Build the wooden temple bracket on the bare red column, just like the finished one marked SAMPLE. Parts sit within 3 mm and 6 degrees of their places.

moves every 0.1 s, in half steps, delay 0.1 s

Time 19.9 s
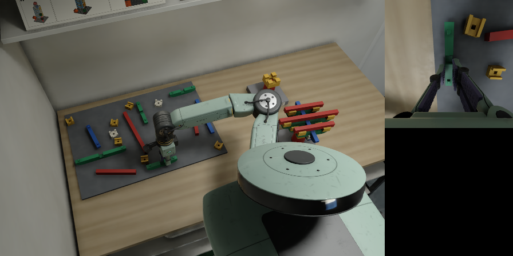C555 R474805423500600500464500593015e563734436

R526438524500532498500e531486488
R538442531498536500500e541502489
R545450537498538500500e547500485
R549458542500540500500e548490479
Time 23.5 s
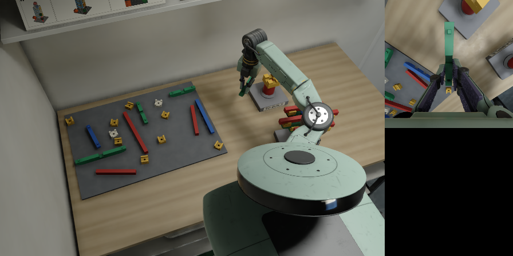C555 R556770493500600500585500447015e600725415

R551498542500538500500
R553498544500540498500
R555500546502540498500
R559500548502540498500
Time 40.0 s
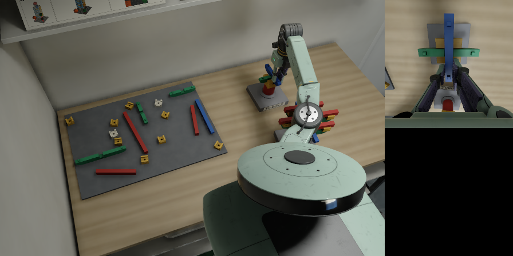C555 R592776510500600501594500533015e596735422

R500510500
R500510500
R500510500
R500508500500498500500
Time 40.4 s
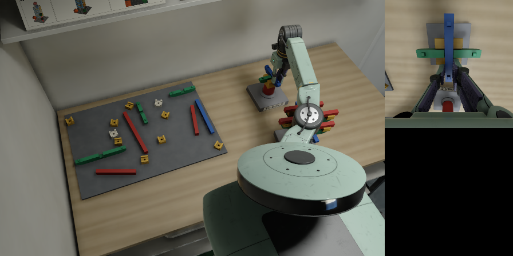C555 R592778510500600501594500533015e597736422

R500508500
hold
hold
R500502500500500500510
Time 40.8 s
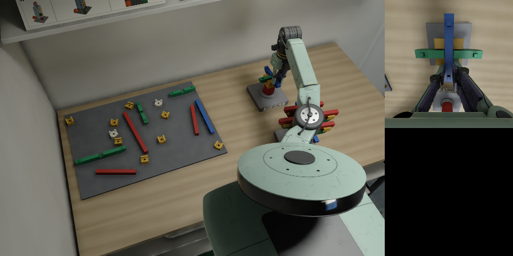C555 R592779510500600501594500534015e597736421

hold
hold
hold
hold
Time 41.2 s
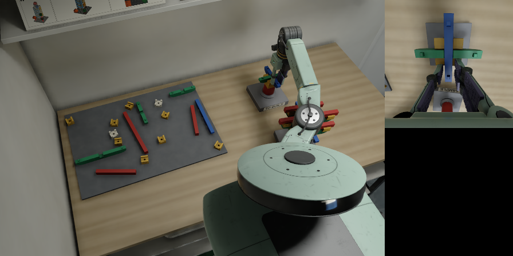C555 R592779510500600501594500534025e598736421

hold
R498484500
R498468500
R492460499
R484466499500498500500
R464476499500496500500
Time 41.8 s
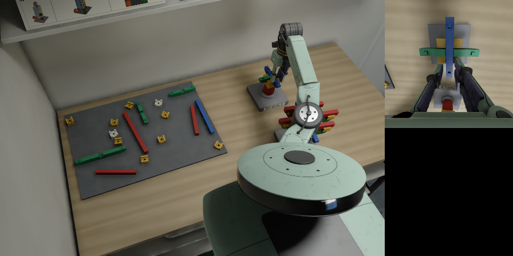C555 R592774510500600501594500534025e596734422

R442484498502494500512
R416492496502490502500
R398496492502488502500
R386502492502486502500
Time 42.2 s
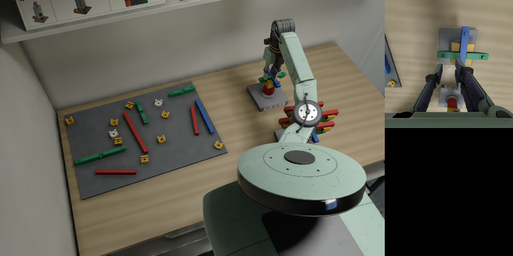C555 R581771510500600502593500538031e594732422

R384506493504486502500
R382508493504484502500
R380510491504484502500
R382510491504484504500
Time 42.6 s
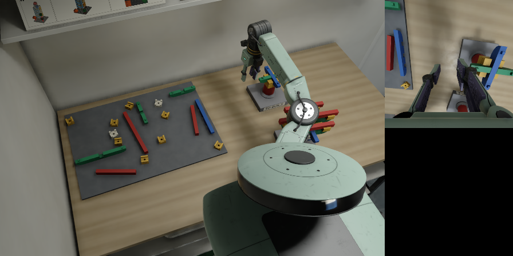C555 R557772508498600504588500547037e591731424

R382512493504482504500
R384514493504482504500
R380516493504482504500
R380516491504482504500
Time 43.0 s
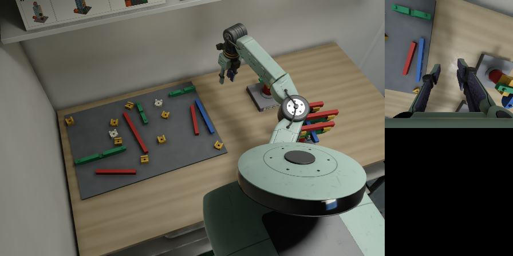C555 R533774506496600506582500558037e584732428

R382514491504482504500
R382516491506480504500
R382518493506482504500
R386518494504482504500
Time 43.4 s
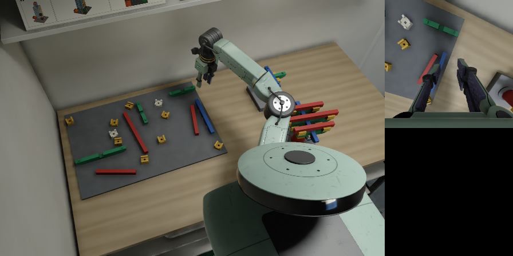C555 R511777504493599508575500566037e573734433

R384518493504482504500
R382520493504482504500
R384522491504482504500
R382522491504482504500
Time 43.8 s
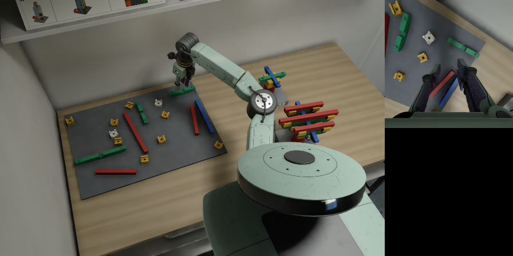C555 R485781502489599509564500577037e558736437

R382524491504482504500
R382526493504484504500
R384526493504484504500
R388528494504486504500
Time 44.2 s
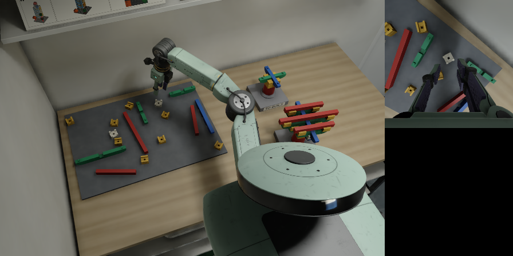C555 R460786501485598509554500584037e539740439

R390530492504486504500
R402530493504488504500
R416530494504490504500
R436530497502494502500
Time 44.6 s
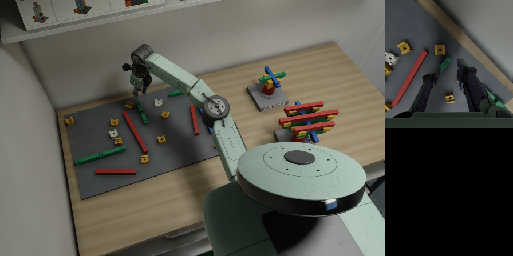C555 R438792499482598509545500589037e518745435

R452530498502494502500
R474528500
R492520503
R500512502
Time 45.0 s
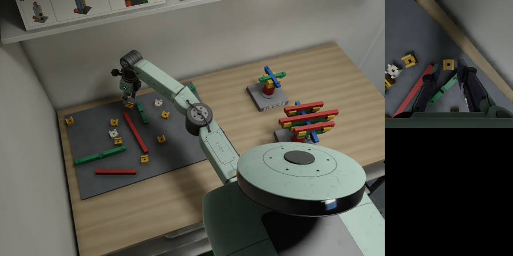C555 R428798498480598509541500591037e505748431

hold
R500502500
hold
hold
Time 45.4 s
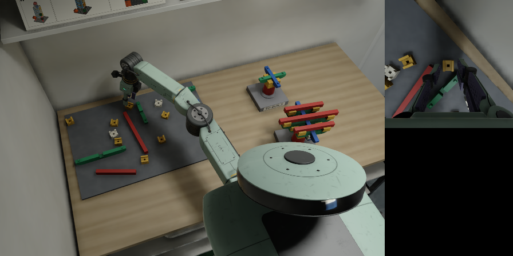C555 R428800498480598509541500591037e506749431

R500514498
R502528496500498500500
R502538498
R502536500
R500530500
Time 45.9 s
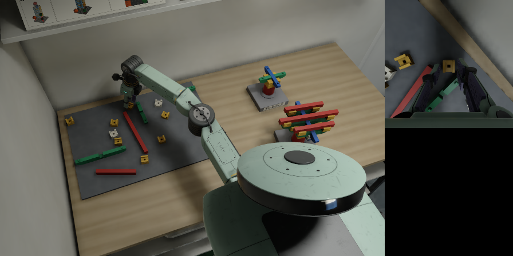C555 R428804497480598509541500591037e508751432

R500524500
R500512500
hold
hold
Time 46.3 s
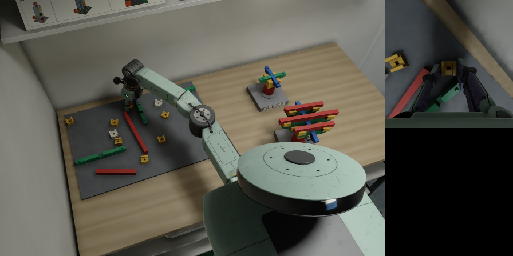C555 R428810498480598509540500591037e508754433

R500500500500500500463
hold
hold
hold
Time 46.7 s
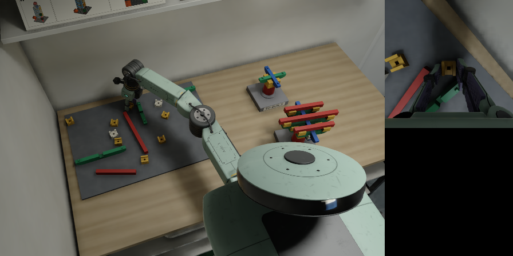C555 R428809498480598509540500591031e508754433

hold
hold
hold
hold
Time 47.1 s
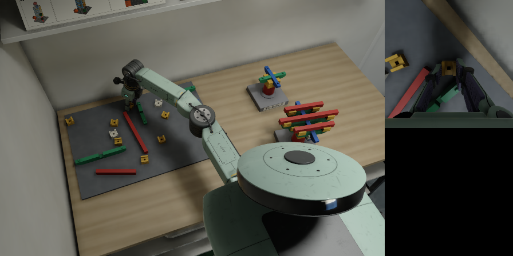C555 R428809498480598509540500591030e508754433

R500482500
R500464500
R502452500
R506456498500504500500
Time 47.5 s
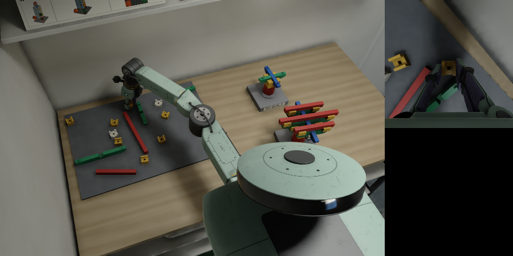C555 R428806498480597509540500591029e508752432

R520464501500510500500
R540470505500516500500
R566472509500524500500
R583470510498530502500
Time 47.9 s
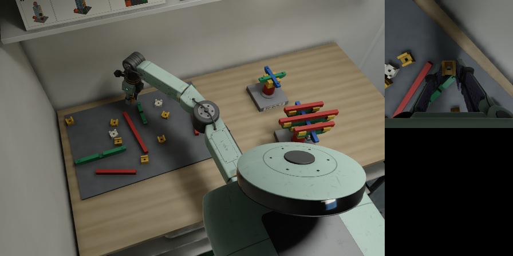C555 R432798498480597511546499589029e513748434

R592472509498536500500
R598472509498540500500
R594474509498540500500
R591476511498540500500e576484504
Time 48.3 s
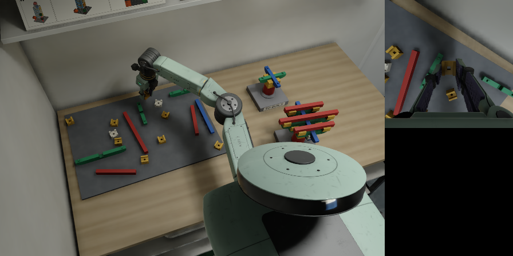C555 R450792500483597516566500575029e534743439

R589478511498542500500
R586480508498542500500
R582480508500540498500
R582480508500540498500
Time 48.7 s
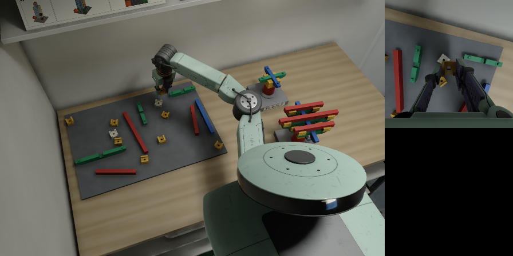C555 R466788502487597519583501555029e549739439

R579482510498540500500
R581482510498542500500
R578482508500540500500
R578484508500540498500
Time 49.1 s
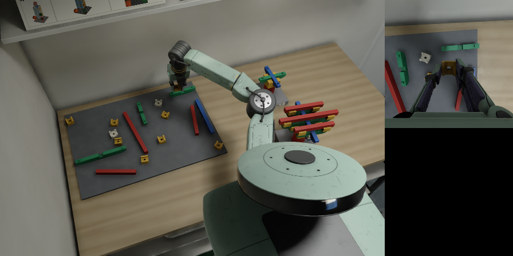C555 R485784504494597522597501525029e560735436

R578484508500540498500
R578484508498542500500
R578484508498540500500
R580484508500540500500
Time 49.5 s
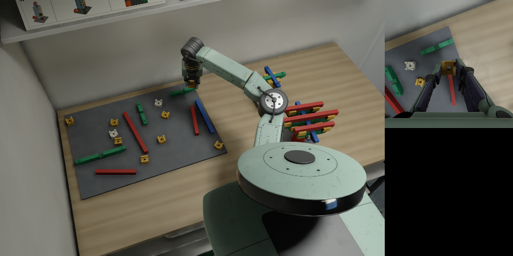C555 R499781506500597523600500500029e569731433

R578484508500540498500
R578484508500540500500
R580484508500542500500
R582484508500542500500
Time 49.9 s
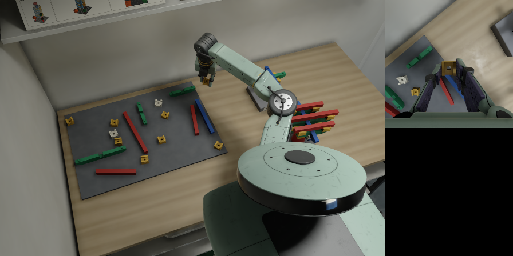C555 R517777507507597521595500468029e576728430

R582484508498540498500
R584486508498540498500
R584486508500540500500
R586484508500542500500
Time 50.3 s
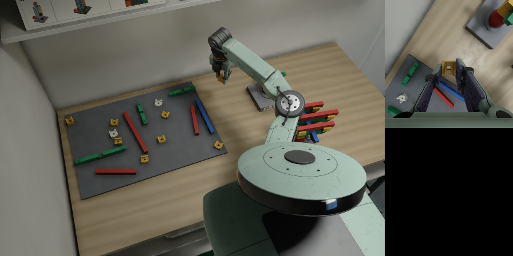C555 R534774509513598518582500442029e581726427

R590484509500540500500
R592486509500540498500
R596488509500540498500
R598488509500540498500
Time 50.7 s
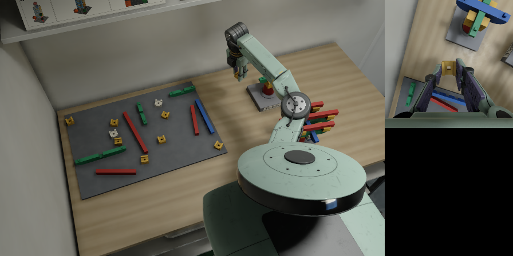C555 R552771511517598514562500421029e585724424

R590490509500534500500
R578494506500528500500
R562500505500522498500
R544508503500516498500
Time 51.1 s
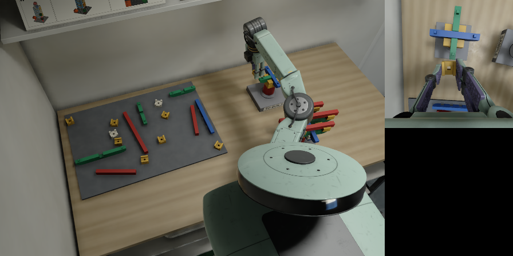C555 R571769513520598509540500408029e587725423

R524512504
R510514501500504500500
R500510500
hold
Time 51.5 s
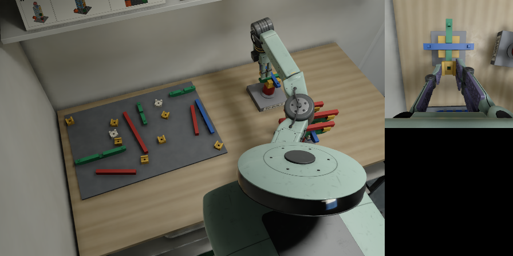C555 R577771514521598507533500406029e588726423

hold
R500500500
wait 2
R500504502
R500506502
R500508500
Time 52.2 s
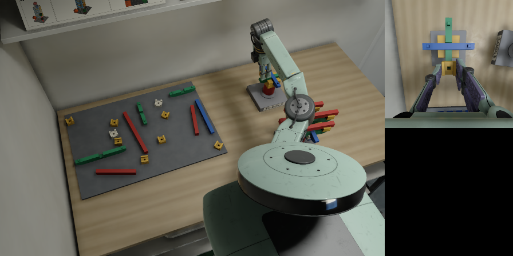C555 R577772514521598507533500405029e588726423

R500508500
R500508500
R498508500
R500508500
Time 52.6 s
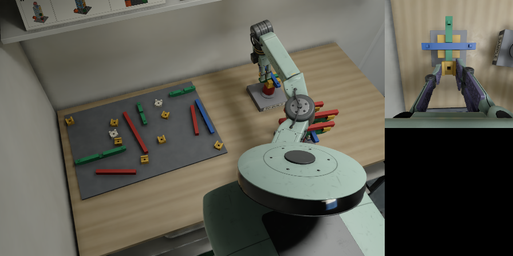C555 R577773514521598507533500405029e589727423

R500508500
R500506498500498500500
R500506498
hold
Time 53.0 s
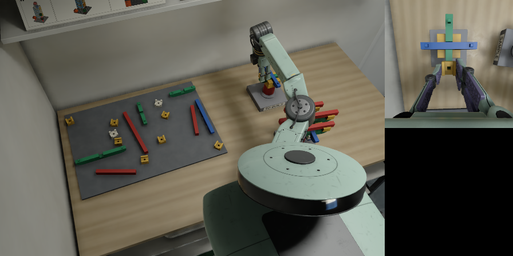C555 R577775514521598507533500406029e589727423

hold
hold
R500500500500500500510
hold
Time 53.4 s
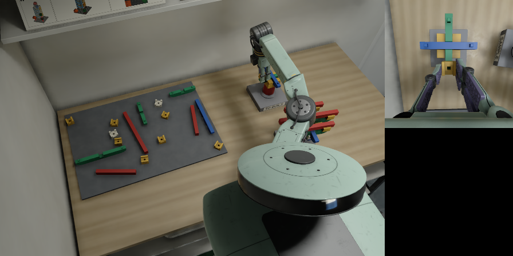C555 R577775514521598507533500406030e590728423

hold
hold
hold
hold
R500482500
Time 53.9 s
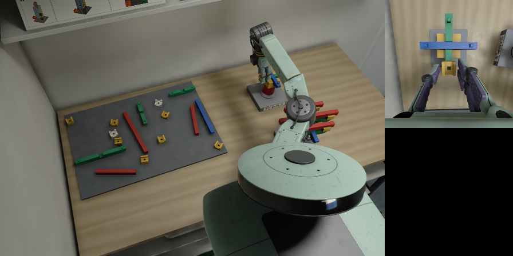C555 R577775514521598507534500406040e590728423

R498466500
R490464499502496500500
R478474496500492500500
R459486491500484500500
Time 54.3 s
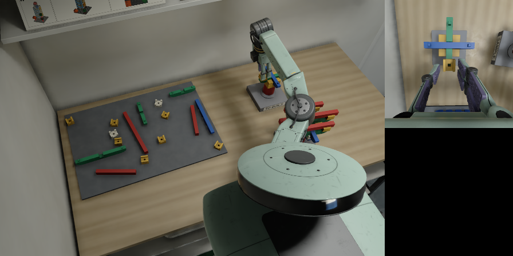C555 R576770513521598508535501406040e588725423

R437496485500476500505
R421504480500470500500
R409506479500464500500
R405508479500460500500
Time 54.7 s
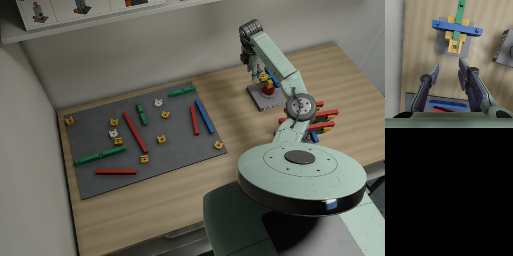C555 R562769510519597512551500414045e588723422

R409510479500460500500
R409512479498458502500
R415512480498460502500e489508509
R415512480500460502500e489512511
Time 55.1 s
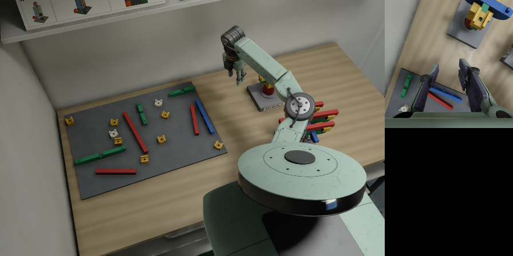C555 R543771506515597516574500433045e587723422

R419510482500460500500
R419510482500458500500
R421512482500458500500
R423514482500460502500
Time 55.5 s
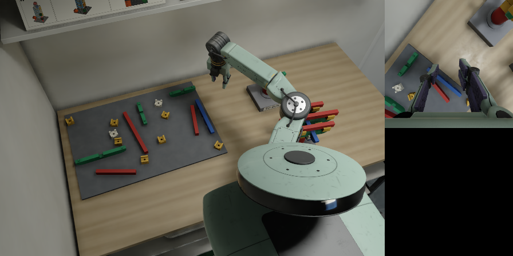C555 R527773502510597520590500457045e584724425

R423512482500460502500
R425512482500460500500
R425512482500458500500
R425512482500458500500
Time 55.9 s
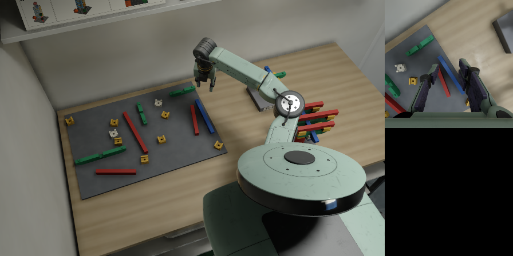C555 R511776498504597522599500484045e580726428

R427512483500460502500
R429512483500460502500
R427514483500460500500
R427514483500460500500
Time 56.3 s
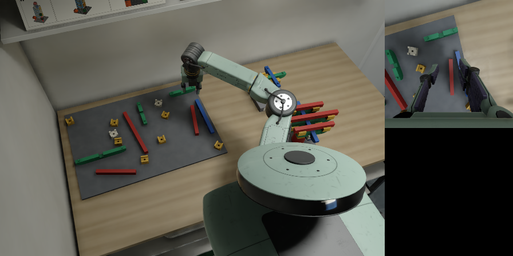C555 R496778494497597522599500513045e574729431

R427514483500460500500
R429512483500460500500
R427512483500460500500
R427514483500460502500
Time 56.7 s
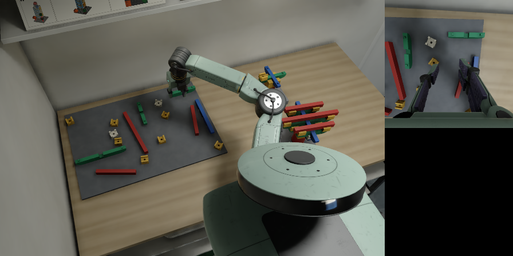C555 R481781490491597520591500541045e566732434

R427516483500460502500
R423514482500458500500
R423514482500458500500
R423516480500460500500
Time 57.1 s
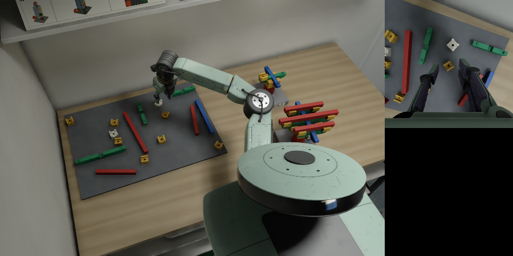C555 R466784487486598517575500566045e557735437

R423516480500460502500
R421516480500460502500
R419518480500460500500
R417518480502460500500
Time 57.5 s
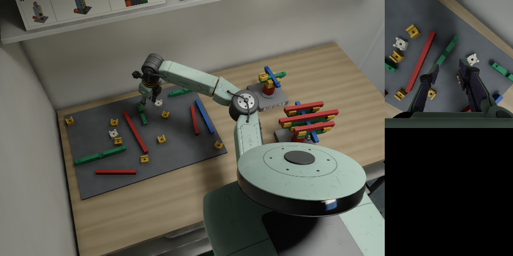C555 R452787483481598512556501583045e545739439

R413520478502460502500
R411522477500460502500
R409522477500460500500
R413524480502462500500
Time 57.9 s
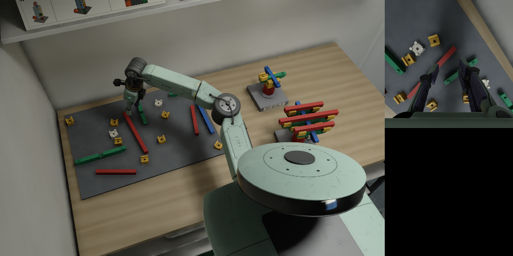C555 R432792478479598505527501596045e529743438

R419524480502468502500
R433524483502474502500
R451522488500480500500
R470520494500488500500
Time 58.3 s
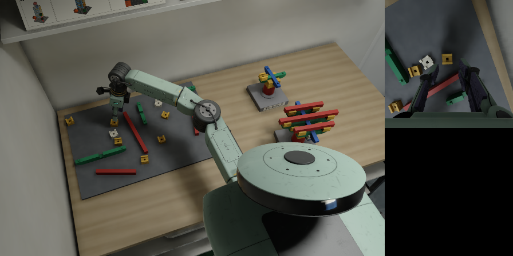C555 R417797474478597501505500600045e512747434

R488518497
R498514500
hold
R500502502
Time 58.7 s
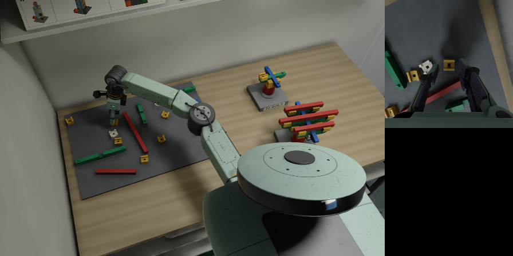C555 R414800473478597500502501600045e507749432

hold
R500500500
hold
R500502500
R500514500
R500528500502498500500
R500536500
